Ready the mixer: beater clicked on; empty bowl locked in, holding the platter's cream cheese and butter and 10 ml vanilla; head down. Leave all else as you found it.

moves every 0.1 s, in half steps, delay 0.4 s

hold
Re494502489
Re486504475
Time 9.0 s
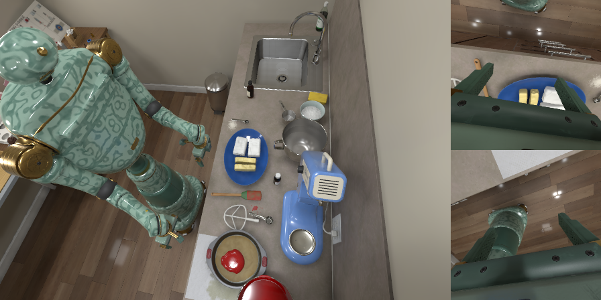C561 R404775291499600500472500404110e344721330 L440766386501600500528500596110e382719429

Re480504467
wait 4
B501499500
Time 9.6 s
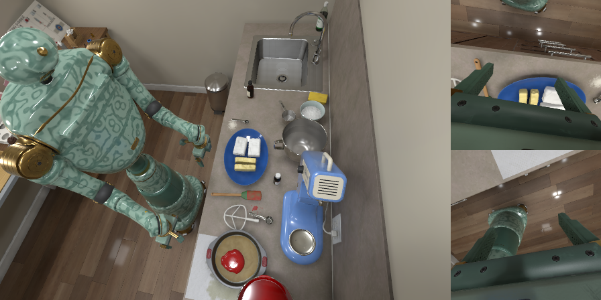C561 R404775291499600500472499404110e341722325 L440766386500600500529500596110e382719429

B505497502
B510495503
L502500499 B514493504
B518491506
B521489507
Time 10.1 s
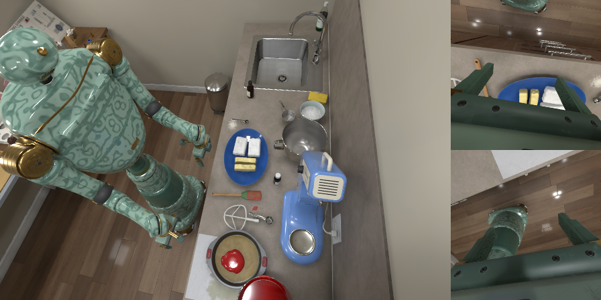C561 R404775291500600500472500404110e342722324 L441766386501600500528500596110e383719428

B524487508
B527486509
B530485510
B531484510
B532483510
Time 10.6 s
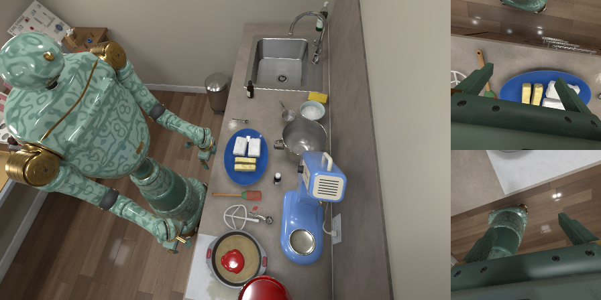C561 R415775284499600500474500403110e351722317 L449766380501600500526500596110e390719421

B532484510
B531484510
R498498501 B529485510
B527486509
B525487508
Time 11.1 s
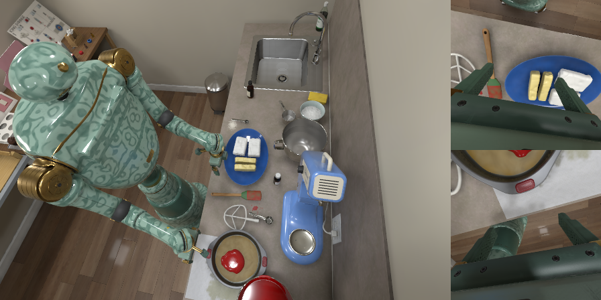C561 R432775274499600500477500403110e367722305 L463766371500600500523500597110e402719411

B523488507
B519490506
B515492505
B510495503
B505497502
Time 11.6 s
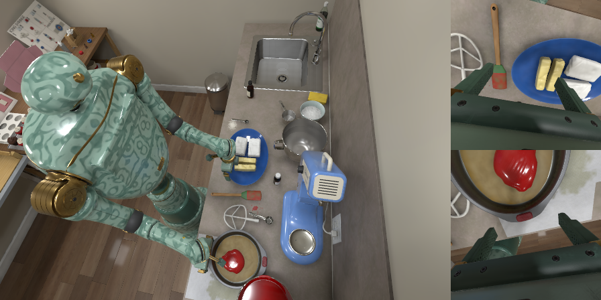C561 R447775266499600500481500402110e381722295 L474766365500600500520500598110e413719402

hold
hold
hold
hold
hold
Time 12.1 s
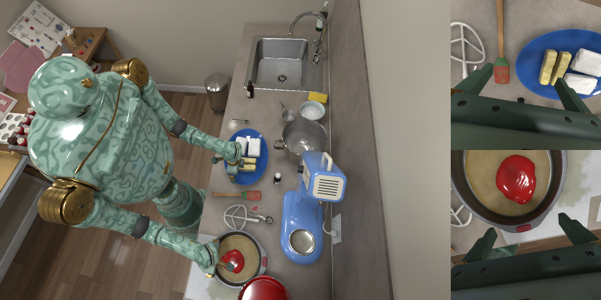C561 R452775264499600500482500402110e386722291 L479766362500600500518500598110e416719399

L502498499
L506492498499500498500
L517482492496502495500e516494505
L533468485497506492500e533490510
L547452479496508491500e548484514
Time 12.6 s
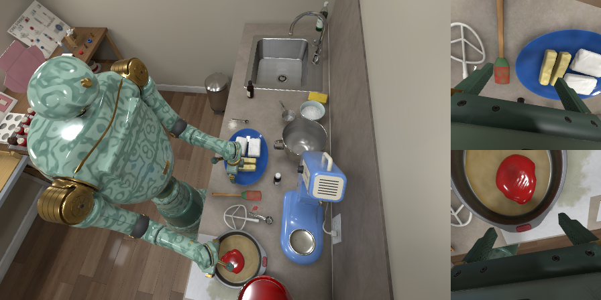C561 R452775264499600500482500402110e386722292 L478766362500600500518500598110e416719399

L556440475493508488500e559476515
L562426473493510485500e569466521
L565414473495512484500e579458525
L566406477496512485500e586446530
L563398484496512485500e588434533
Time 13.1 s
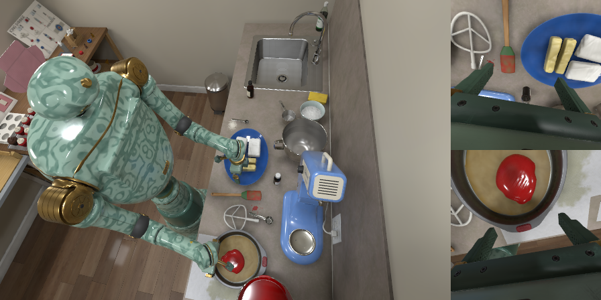C561 R452775264499600500482500402110e386722292 L488756358508600496523502597110e426715401

L561392494499510486500e588422536
L556390505502508489500e586410540
L552388518506504491500e581396544
L547386532507500492500e572386548
L541386547506496495500e560380552
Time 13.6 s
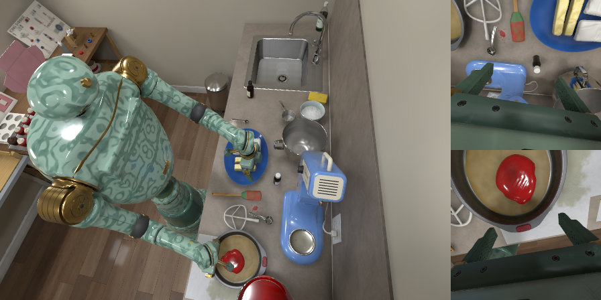C561 R452775264499600500482500402110e386722292 L505731353521597492534500594110e448700409

L533388560508490497500e547376555
L526388571507484500500e532374556
L518390577507480502500e517378555
L512392581502476503500e506382554
Re499500498 L505398582501474504500e492388556
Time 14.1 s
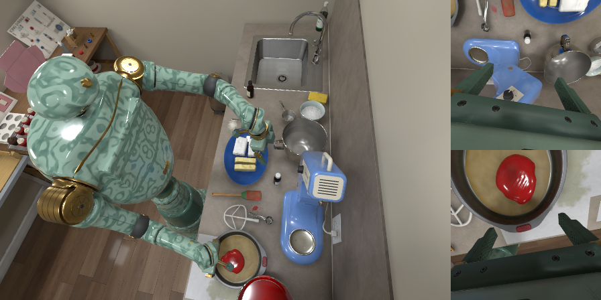C561 R452775264499600500482500402110e386722292 L517701362528596499532492594110e466670422

L496404581499472506500e481396555
L488410577496472505500e474410552
L485420569494472505500e471426547
L482430562492474506500e470438540
L482442552492478506500e471448535
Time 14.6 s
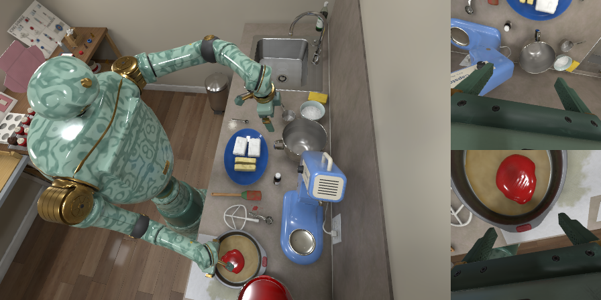C561 R452775264499600500482500402110e386722291 L519674383524597507511490599110e466639437

L483452543491482504500e473458531
L484462532492486503500
L487472523495490504500
L493484513498494501500
hold
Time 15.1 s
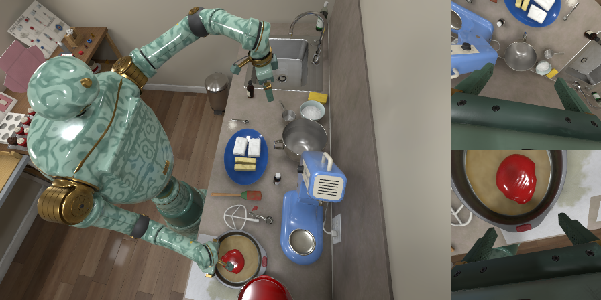C561 R452775264499600500482500402110e386722291 L515657398519598504490498599110e458624448

hold
hold
hold
R500500497497498500500
R504500492493496498500
R506500485488494497500e495500494
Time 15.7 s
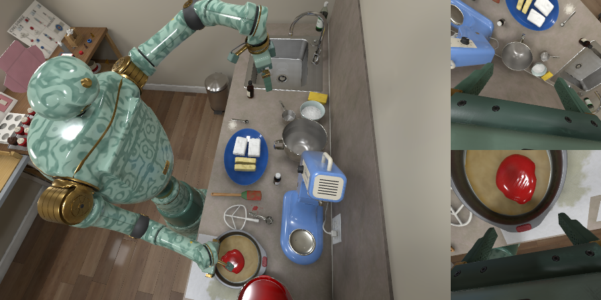C561 R452775264499600500482500402110e386722291 L513653402518598503485500599110e456621450

R510500480482490496500e492500486
R515502476478486494500e489502483
R519500473473482491500e487502483
R525498473469478489500e483502481
R532496476466474485500e481500475
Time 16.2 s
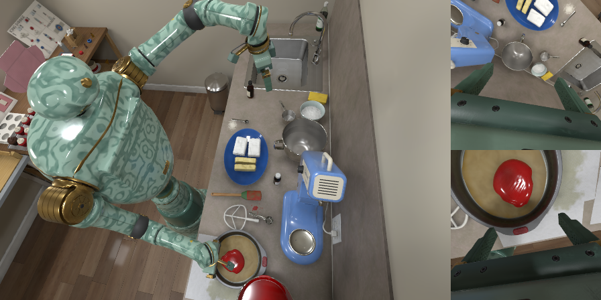C561 R453775261501600491486492401110e385722290 L513653402518598503485500599110e456621450

R538496484464470482500e477500473
R544494494464464480500e475500471
R546494508466458475500e471500469
R546496528469454473500e469498466
R543502550474446472500e466496463
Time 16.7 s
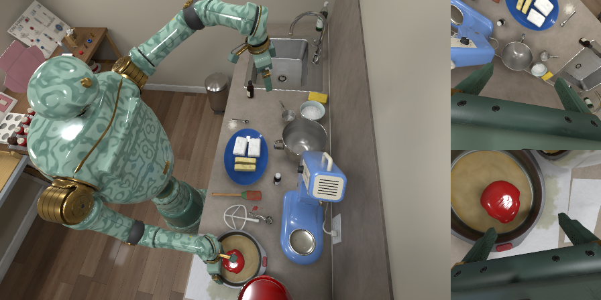C561 R461775255517592465505464407110e381722284 L513653402518598503485500599110e456621450

R537504575480440470500e467494460
R538498599484432469500e472492461
R557472620485424464500e494490462
R591422639480414455500e523488465
R627356652471406442500e561484468
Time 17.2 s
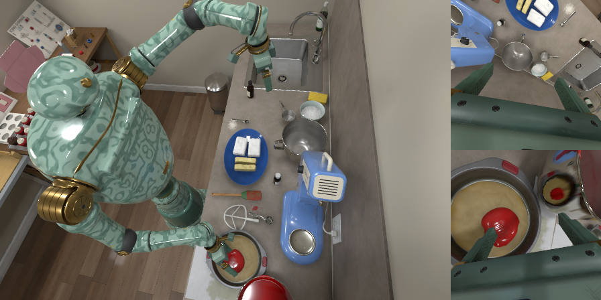C561 R473775264554573459531438428110e373721275 L513653402518598503485500599110e456621450

R638298664458404429500
R618262674448404419500
R573256681442406411500
R522266680437408407500
R474292673434412404500
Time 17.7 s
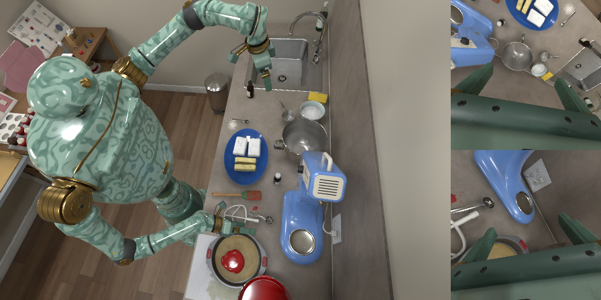C561 R498749301594534507534409477110e383718267 L513653402518598503485500599110e456621450

R435326658433414403500e594434481
R404364638432418401500e588426483
R387402612434420400500e582416482
R380440584433422403500e579408485
R385472550433424405500e572400485
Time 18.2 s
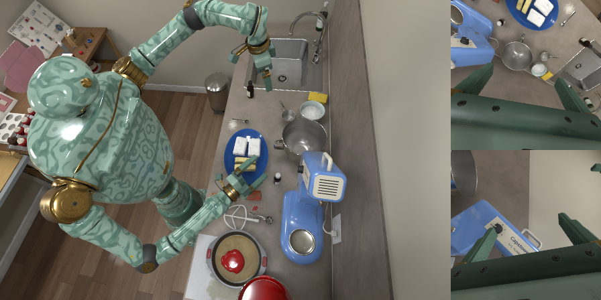C561 R502694347565487575451418529110e410704261 L513653402518598503485500599110e456621450

R401498515435428411500e562394485
R422514487437432417500e553390487
R441524462437436425500e543392490
R459528440437440430500e532396493
R477526424439442436500e524398495
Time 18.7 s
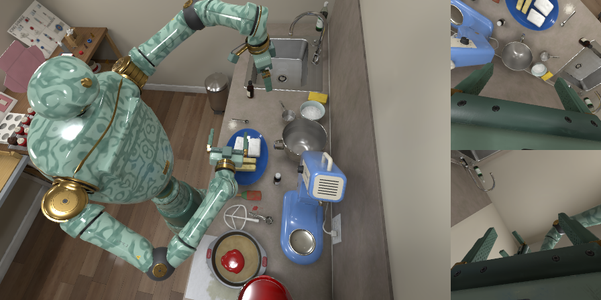C561 R474681365498517599400500498110e428680256 L513653402518598503485500599110e456621450

R493518412440446445500e515396493
R504508406444450452500e508402494
R513498405446456458500 Le500498500
R520490407449460463500
R522480410453466468500
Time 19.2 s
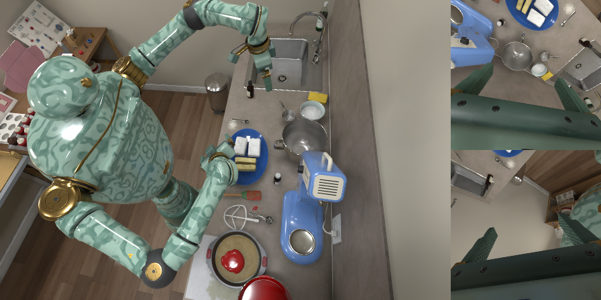C561 R465688349479573565430536438110e436654254 L513653402518598503485500599110e456621450

R519478420458470474500
R519472430463474478500
R518474441469480483500
R514476452475486487500
R509480466480490490500
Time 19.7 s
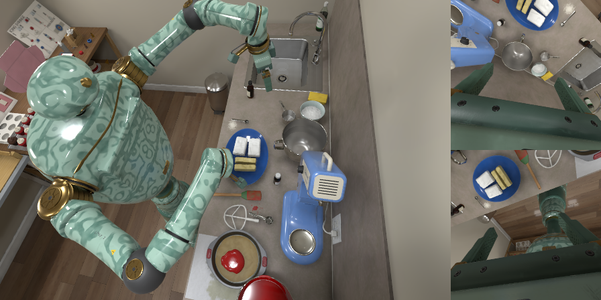C561 R469686325490597522466518408110e435635253 L513653402518598503485500599110e456621450

R506486478488492494500
R503492490
hold
hold
hold
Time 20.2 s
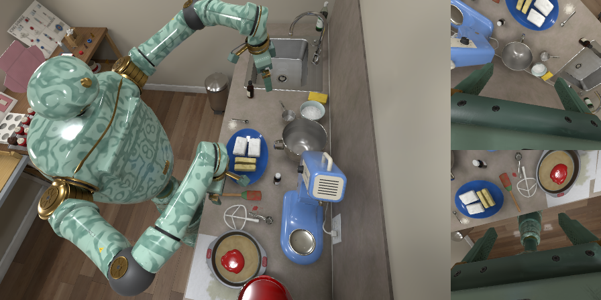C561 R472681313500600501479501402110e433627253 L513653402518598503485500599110e456621450

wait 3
R497498500
hold
hold
R498500501
hold
R498504501 L500502500
R498510501e498496504 L500510500e497502500
R500516500e496500505 L497518500e496508501
R500522500e497510502 L497524500e497518500
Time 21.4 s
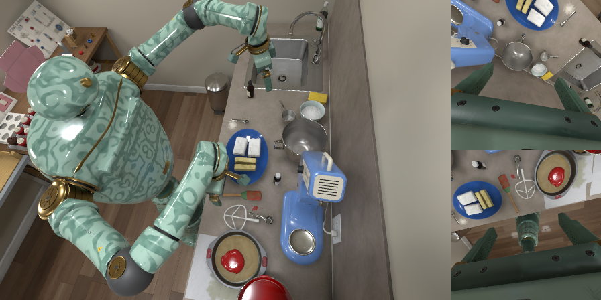C561 R472681313500600501480501402110e433627252 L513653402518598503485500599110e456621450

R497530500e498522501 L498528501e499526498
R499538498e498530501 L500536500e499534498
R499544498e500536503 L500544500e500540500
R500548500e501538502 L500550500e500542503
R500552500e501540502 L498552501e500542503
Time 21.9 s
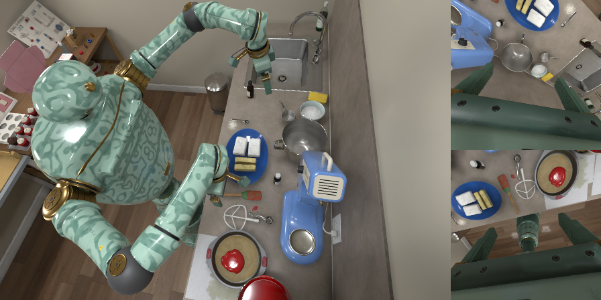C561 R472686313500600501480501402110e432629253 L513659402518598503485500599110e455625450

R498550501e501540502 L498548501e500542503
R498546501e501540502 L498546501e501544502
R499544498e501540502 L499544498e502542499
R499542498e501540502 L499542498e502542499
R500544500e503542500 L499544498e503544500
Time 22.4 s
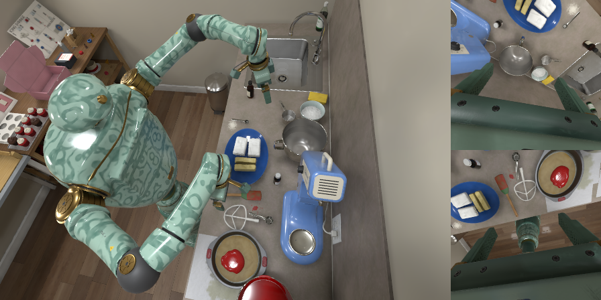C561 R473699313500600501480501402110e432639253 L513672402518598503485500599110e455636451

R498542501e503540500 L500544500e501542502
R498544501e503538500 L500544500498500501500e501540502
R499542498e503538500 L498540501e501538502
R499540498e503536500 L498538501e501538502
R499538498e503536500 L499538498e503538500
